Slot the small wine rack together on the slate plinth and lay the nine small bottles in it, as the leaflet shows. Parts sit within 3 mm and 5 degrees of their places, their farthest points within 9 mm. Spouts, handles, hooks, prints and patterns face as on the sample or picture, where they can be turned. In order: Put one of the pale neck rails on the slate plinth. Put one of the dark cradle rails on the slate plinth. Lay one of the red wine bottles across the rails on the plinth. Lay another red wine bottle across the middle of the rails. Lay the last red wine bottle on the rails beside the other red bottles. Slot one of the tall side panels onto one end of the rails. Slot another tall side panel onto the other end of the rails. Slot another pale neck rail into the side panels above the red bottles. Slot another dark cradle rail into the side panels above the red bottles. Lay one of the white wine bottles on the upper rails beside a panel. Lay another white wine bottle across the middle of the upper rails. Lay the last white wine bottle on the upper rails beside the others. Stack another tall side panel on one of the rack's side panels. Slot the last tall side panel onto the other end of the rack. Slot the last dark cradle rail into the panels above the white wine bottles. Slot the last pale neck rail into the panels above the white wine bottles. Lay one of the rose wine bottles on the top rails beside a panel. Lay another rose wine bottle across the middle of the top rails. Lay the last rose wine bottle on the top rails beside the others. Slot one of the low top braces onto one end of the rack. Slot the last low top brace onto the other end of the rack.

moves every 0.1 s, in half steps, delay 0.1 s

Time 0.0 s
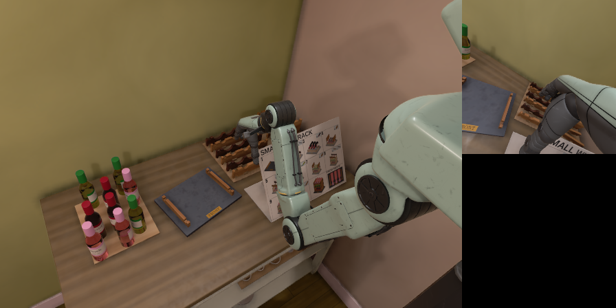C544 R521686452500600500458500591115t519487648i527625649m505626650r484626645e560693375

hold
R500494500
R500482500e500482500
R500466500e500464500
R500454500e498456503
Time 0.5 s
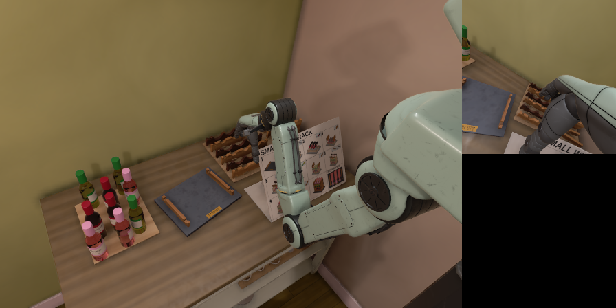C544 R521683452500600500458500591115t519487648i527625649m505626650r484626645e559692375

R500450500e498456506
R500452500e498456503
R500458500e500458500
R500470500e503462492
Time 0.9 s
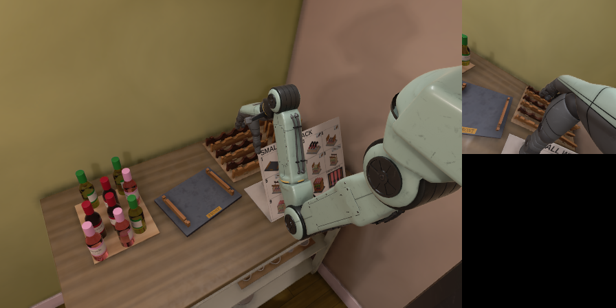C544 R521672452500600500458500591115t519487648i527625649m505626650r484626645e559682376

R500484500e505476489
hold
hold
hold
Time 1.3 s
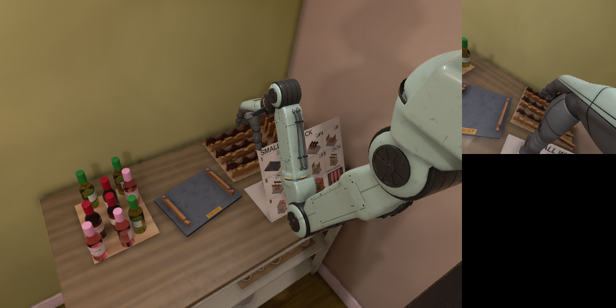C544 R521669452500600500458500591115t519487648i527625649m505626650r484626645e560676374

hold
hold
B505500500
B516500500
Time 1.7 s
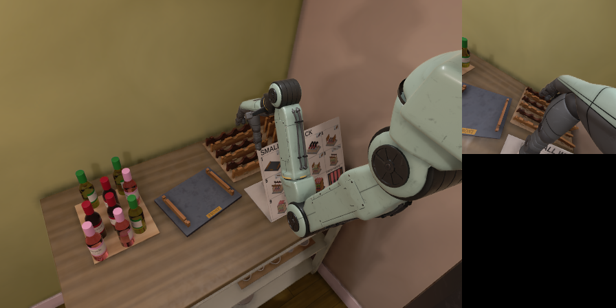C544 R521669452500600500458500591115t519487648i527625649m505626650r484626645e560677375

R498502503 B526500500
B526500500
B517500500
hold
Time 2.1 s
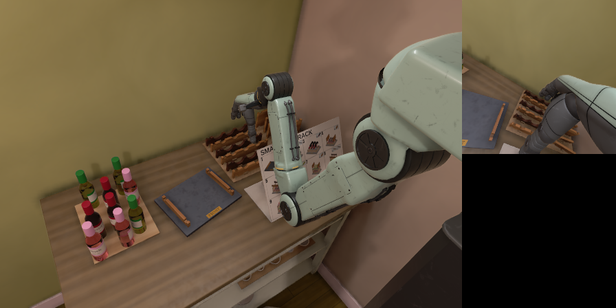C544 R516670462500600500458501591115t519487648i527625649m505626650r484626645e556677383

hold
hold
hold
hold
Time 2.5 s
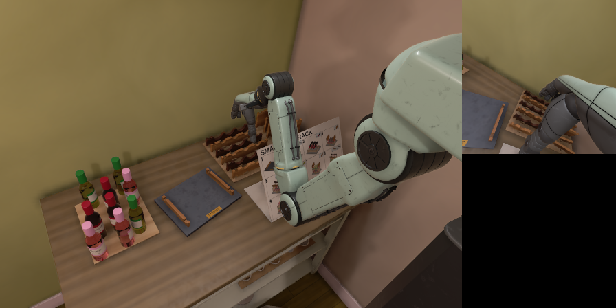C544 R517668460500600500458500591115t519487648i527625649m505626650r484626645e555676384

hold
R500500500
hold
hold
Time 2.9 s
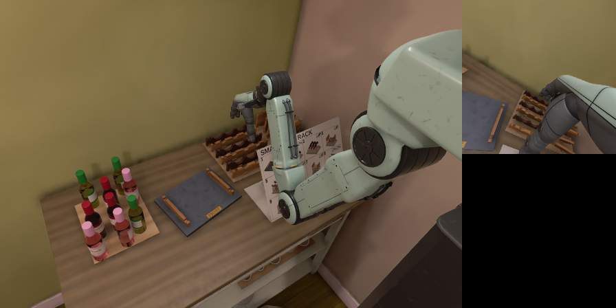C544 R516669462500600500458500591115t519487648i527625649m505626650r484626645e555676384

hold
hold
Ri501500500m501500500r500488501
Ri502500500m502500500r500451492
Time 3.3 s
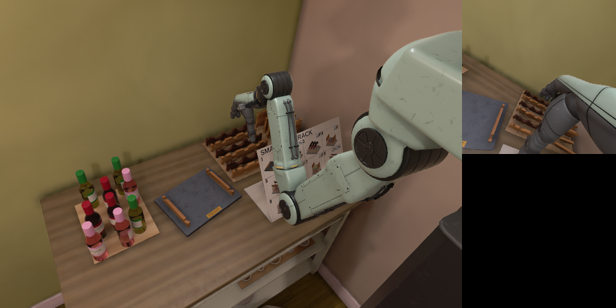C544 R516669462500600500458500591115t519487648i527625649m505626650r484626645e555677384

Ri503500500m502500500r502430465
Rm502500500r503440438
Rr504471444
hold
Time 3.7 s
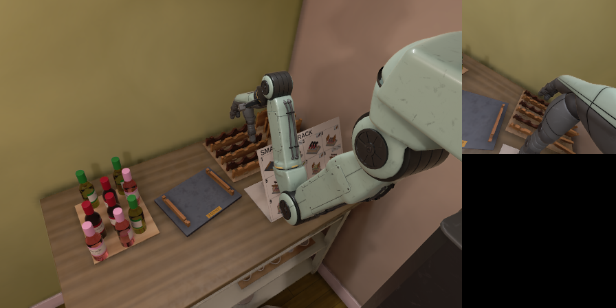C544 R516669461500600500458500591115t519487647i530625649m508626650r487550598e555676384

Rr500500491
Ri500499500r500500498
R501508503502500497500t500504501i500494501m500496500
R502522508503500492500t500507501i500491501m500493500
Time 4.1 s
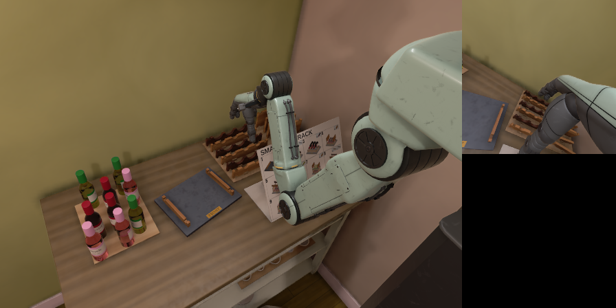C544 R516669462500600500458500591115t519487647i530624649m508626650r487548580e555677384

R502540516507498486500t500510501i500489500m500490500
R501558523511498481500t500510500i500489500m500489500
R504570527514498476500t500510500i500490500m500489500
R504576529516498472500t500511500i500490500m500489500
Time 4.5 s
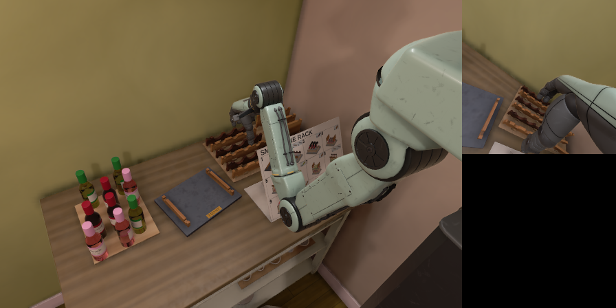C544 R517680466513599506457500590094t520499649i530610650m508613650r487548580e555678380

R504582529517498471500t500511500i500489500m500489500
R506584531517496471500t500511500i501489500m500489500
R506584531517496471500t500511500i501489500m500489500
R507584532517496471500t500510500i500489500m500489500
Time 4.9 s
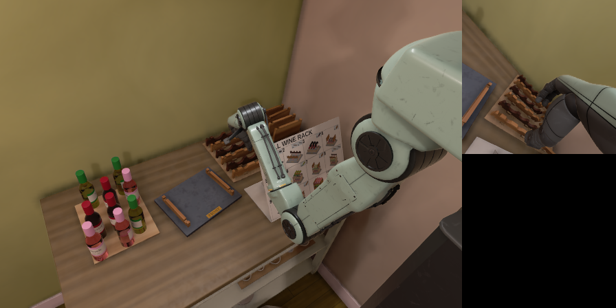C544 R519698474534592518455499589067t520512649i531597650m508600650r487548580e556680372

R509584530519494472500t500510500i500489500m500489500
R511588530519492472500t500509500i500489500m500489500
R518588527520490475500t500509500i500489500m500489500
R524586526519486479500t500510500i500494500m500489500
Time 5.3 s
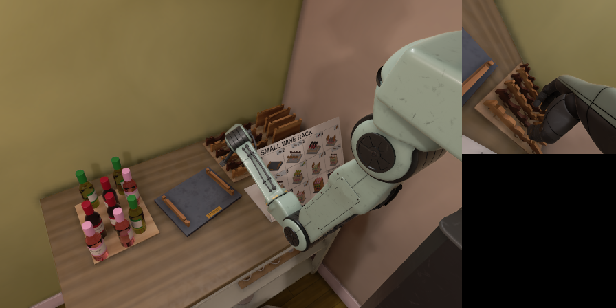C544 R523716481552579531451498587041t520524649i531583650m508586650r487548580e557681368

R526576518517484485500t500510500i500495500m500495500
R528560512513486492500t500499500i500498500m500499500
R520546506509490497500t500507498i499494498m500495498r500500498
R509534501t500501500i500499500m500498500r500500499
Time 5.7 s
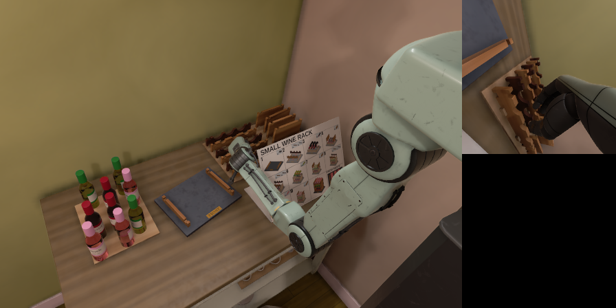C544 R528731486556570545442495581027t520531649i531576650m508579650r487548580e560683364

R501518498t500502500i500499500m500499500
R500508500t501508498i500497499m500498499r500500499
R500502500t500501500i500501500m501500500r500500501
Rt500502500i500501500m500499500
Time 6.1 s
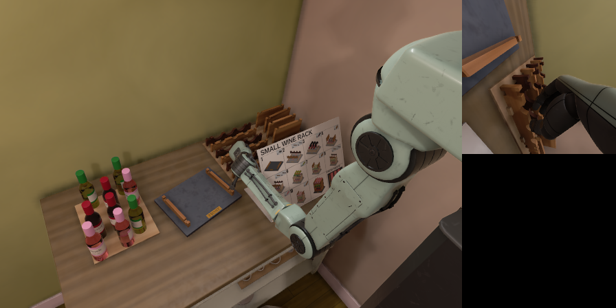C544 R529735485556569546441494580017t520538648i531573649m508575649r487548579e561683363

Rt500504500i500499500m500498500r500501498
Rt499499501i500502501m500501501r500500501
Rr500500501
R501508498
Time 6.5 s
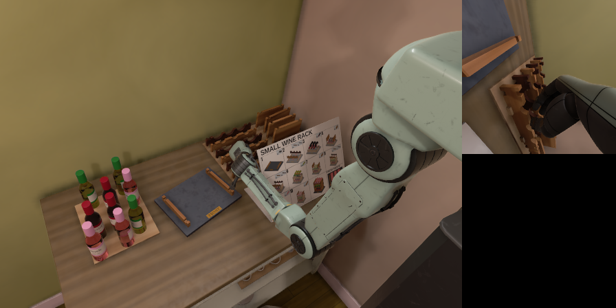C544 R529735485556569546441494580017t520538648i531575650m508575650r487548579e561683363

R503520495t499500500i500499500m500499500
R502530494t500502499
R499534497t501506499i500496499m500497499r500500498
R500530500t500502500i500498500m500498500r499500500
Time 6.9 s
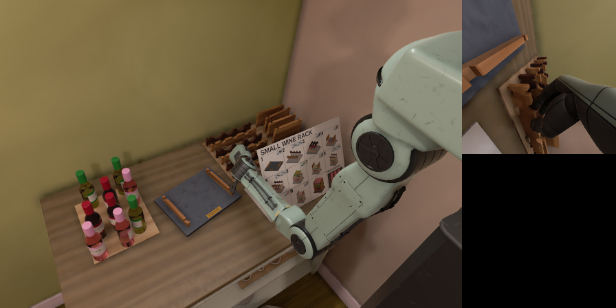C544 R529740485556569546441494581018t519538648i531575650m508575650r487548580e561683363

R500526500t500502500i500498500m500499500r500500499
R500518500t500505499i500497499m500497499r500500498
R500508500t500499500i500501500m500501500r500500501
Ri500501500m500501500r500500501
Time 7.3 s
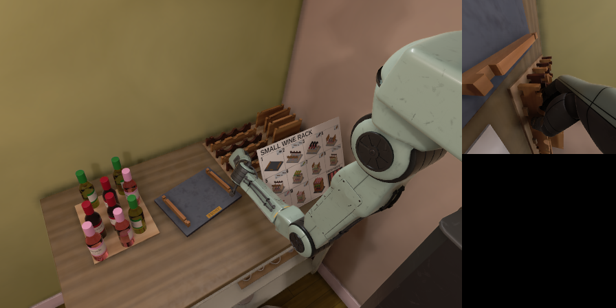C544 R529745485556569546441494581011t519542648i531572649m508572649r487548578e561683364

Rm500501501
Rm500496500
hold
Rm500495500
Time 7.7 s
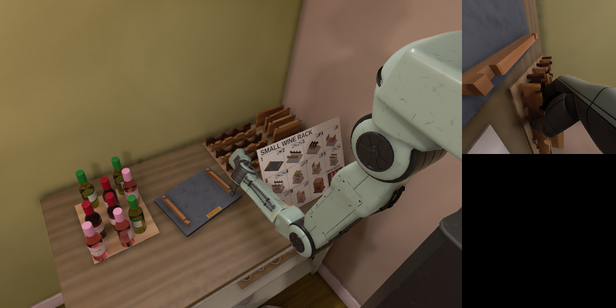C544 R529745485556569546441494580014t519539648i531573650m508571650r487548580e561683364

Rm500495500
Rm500495500
Rm500500499
Rt501510498i499496499m500497498r500500498
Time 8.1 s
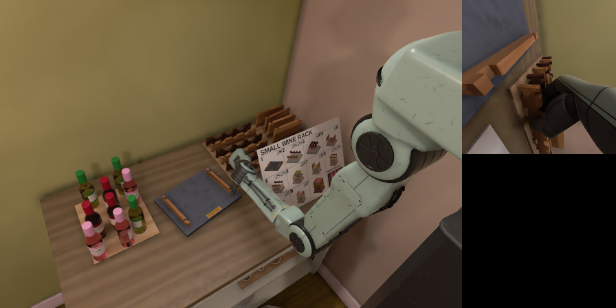C544 R529745485556569546441494580012t519538648i531573650m508567650r487548580e561683364

Rt502518494i499492497m499494496r500500496
Rt502522493i499490497m499491496
Rm499489495r500500496
R498490499t502520493m499488495r500500497
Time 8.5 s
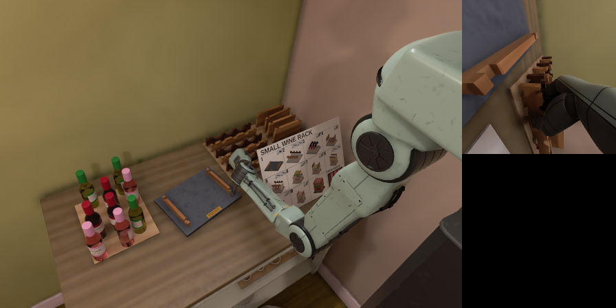C544 R529745485556569546441494580007t520543648i530569649m508568649r487548576e561683364

R498474499t502520493i499493498r500500497
R499458502t502521492m499487494r500501497
R501446503t501517494i499495498m499489495r500501497
R500450500t501520493i499493497m499488494r500501497
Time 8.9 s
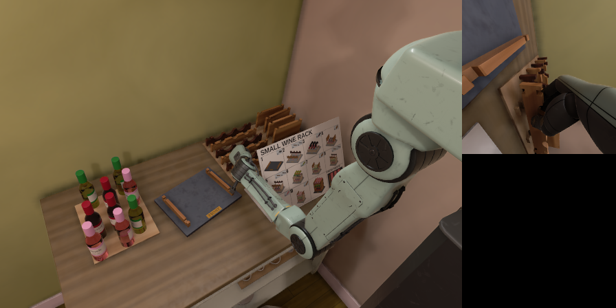C544 R529738485555569546441493580006t520543648i530569649m508567650r487549572e561683363

R501464498t501522492i498492497m499487494r500501497
R501480498
R500492500r500501498
Rr500502499
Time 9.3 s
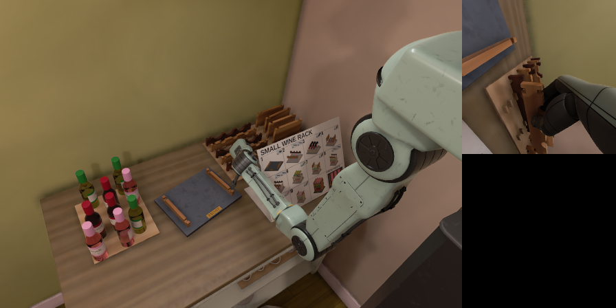C544 R529731484555569546441494580006t520543648i530569649m509567650r487550569e562683362

hold
hold
R495488494
R485476483500498500500
R468474461499494497500
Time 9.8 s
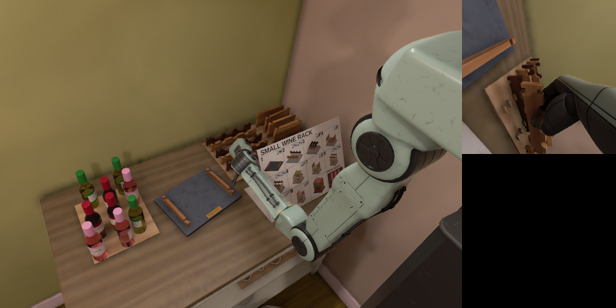C544 R528729484555569546441494580006t520543648i530569649m509567650r487552568e562683362

R454478440499492497500
R445482428499490497500
R441488423499490497500
R438494421498492496500
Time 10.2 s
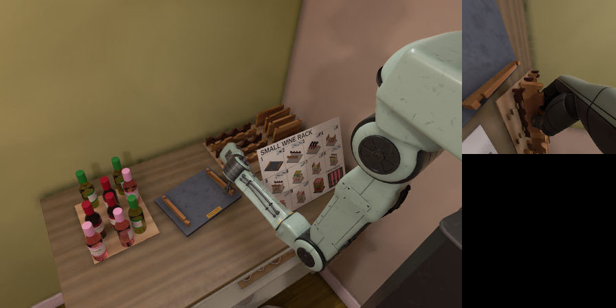C544 R517724470553568550435495576006t520543648i530569649m509567650r487552568e564684356

R436498420498492496500t500521492i500492497m498487493
R438498421498492496500
R438500421499492497500
R436502420498490499500
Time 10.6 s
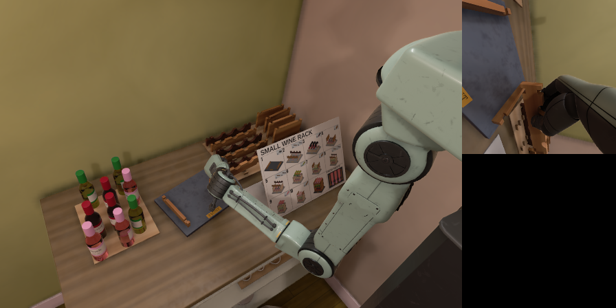C544 R503724452552567553430497572006t520543648i531569649m508567650r487552568e566684352

R439504420497490498500
R438506421498492496500
R438508424498492496500
R445514431498492496500
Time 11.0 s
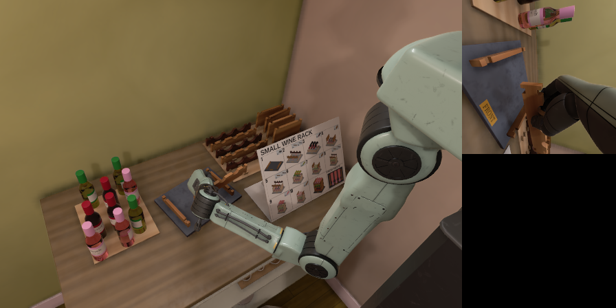C544 R489725435550566556425499567006t520543648i531569649m508567650r487552568e565684351

R456522444497492498500
R472530464498494499500
R485534483
R495532494t499521492i498493498
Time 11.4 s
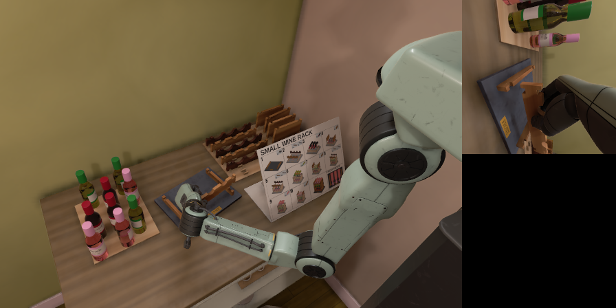C544 R481730424548566558422501563006t520543648i531569649m508567650r487552568e562684351

R500526500
R500516500
hold
hold
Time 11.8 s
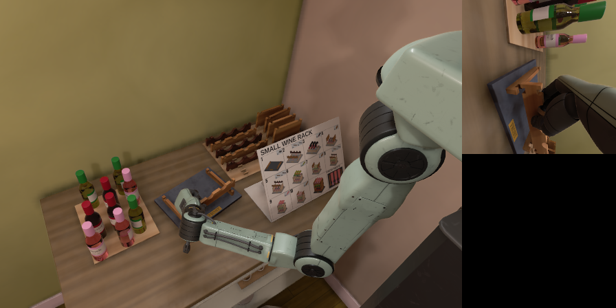C544 R481735424548566558422501563006t520543648i530569649m508567650r487552568e561684351

hold
hold
R500502500497498501500
R498504499494498501500
R500506500
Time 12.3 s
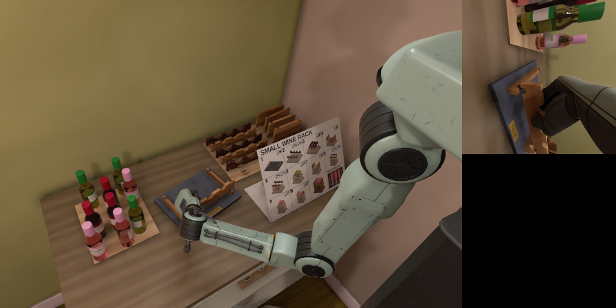C544 R481735424547567557422502562006t520543648i530569649m508567650r487552568e561684351

R500508500
R500510500
R500510500
R500508500
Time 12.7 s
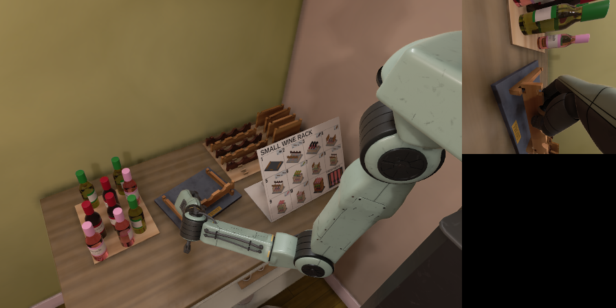C544 R481737424547568557422502562006t520543648i530569649m508567650r487552568e561684351

hold
Rt498521492
R498500499
hold
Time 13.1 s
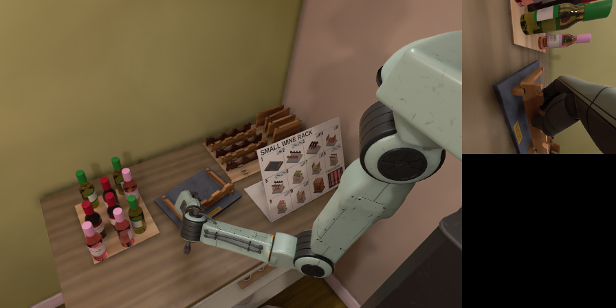C544 R481738424547568557422502562006t520543648i530569649m508567650r487552568e561684351

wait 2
R500500500
R500502500
R500504500
R500506500
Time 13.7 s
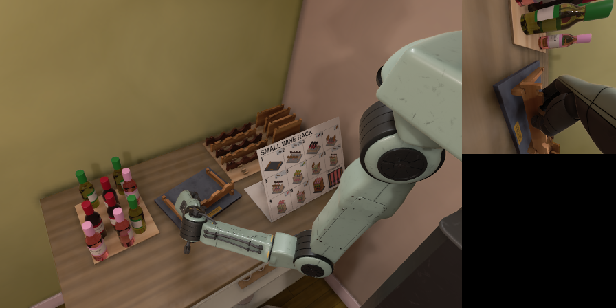C544 R481738424547568557422502562006t519543648i530569649m508567650r487552568e561684351

R500506500
R500506500
R500508500
R500506500
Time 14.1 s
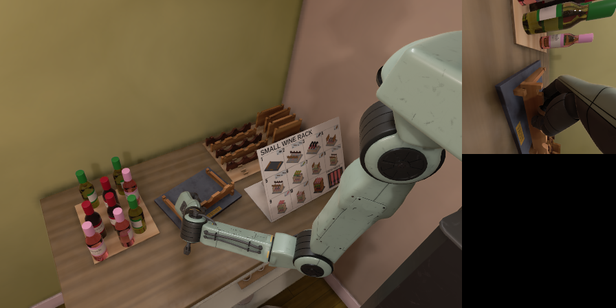C544 R481740424547568557422502562006t519543648i530569649m508567650r487552568e561684351

R501504498
R499504497
R499504497
R500504500
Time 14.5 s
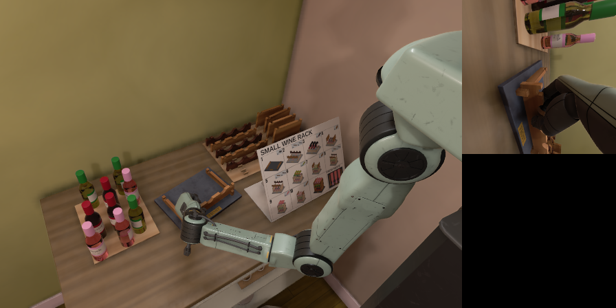C544 R481741424547568557422502562006t519543648i530570649m508567650r487552568e561684351

hold
hold
hold
Rt499511497i500497499m499493497
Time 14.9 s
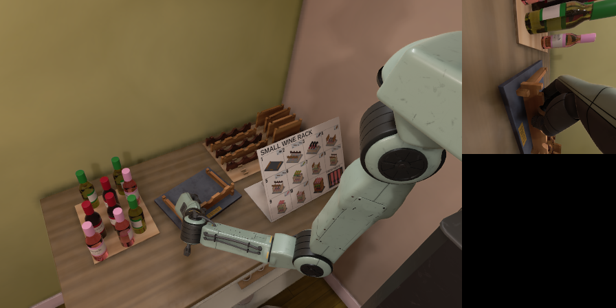C544 R481741424547568557422502562006t519543648i530569649m508567650r487552568e560684351

R500500500t501500500i500500501m500499500
Rt500499500i500501500m500501500
hold
Rt499500499i500501499m500501499
Rt500500499i500501500m500501500
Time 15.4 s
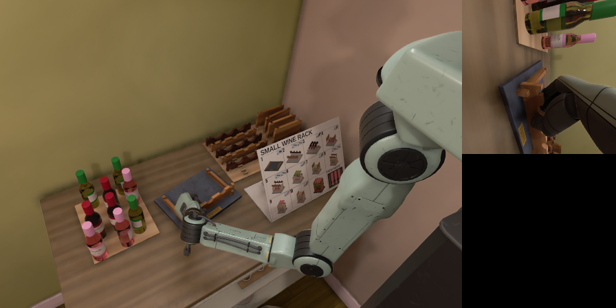C544 R480741424547568557422502562010t520541648i530571649m508568650r487552568e560684351

Rt500496500i500505500m500505500
Rt500495500
R500496500t500496500i500503500r500499501
R500482500t500499500m500504500r500498505
R502464501t500500501r500497508
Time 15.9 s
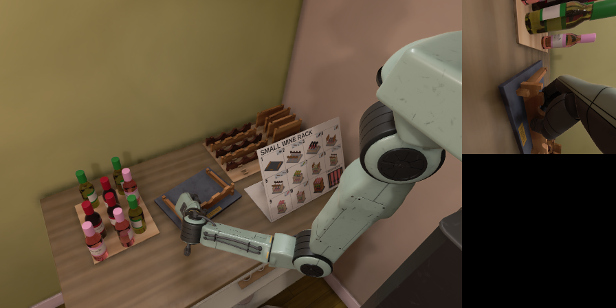C544 R481741424547568557422502562019t519536648i530576649m508573650r487552568e561684351

R507448512500502500500r500497508
R515442527501506503500i501500501r500499506
R532454556501508503500r500500504
R546472582502510501500
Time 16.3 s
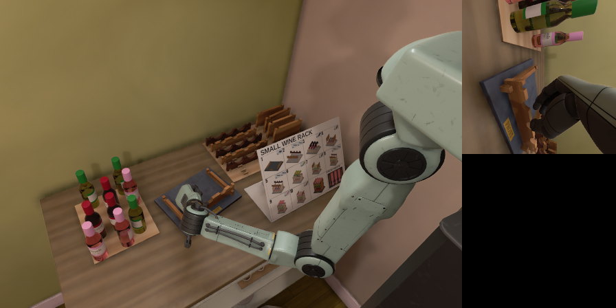C544 R482731427547568556423501563021t519536649i530576650m508576650r487548577e562684351

R552484591502512501500
R552490594501512503500r500500501
R552496594501510503500i500501500
R553498592503508502500
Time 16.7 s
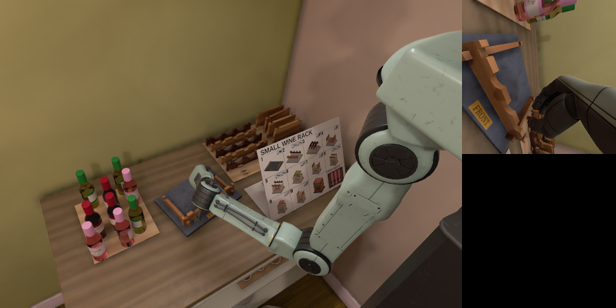C544 R493726446550569552428500570021t519536649i531576650m508576650r487549579e562684353

R555498590503508502500
R553498592503510502500
R553500592502510504500
R555502593502508504500
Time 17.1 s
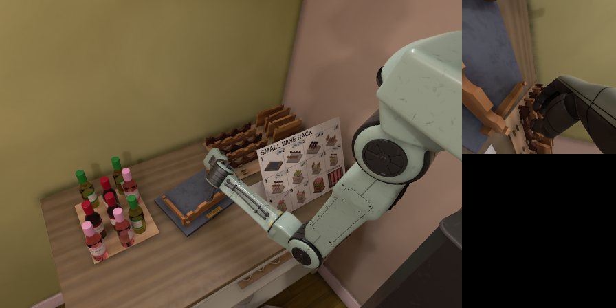C544 R506726466553570549434498575021t519536649i531577650m508576650r487549580e560683358

R555506590502508504500
R552508586504508505500
R546516575502508504500
R536524561502506504500
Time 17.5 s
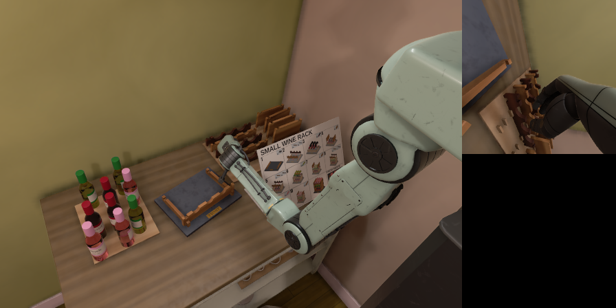C544 R518727486554571546439495579021t519536649i531577650m508576650r487549580e557682367

R520526535
R505526511
R498516499500500500500
R498506499
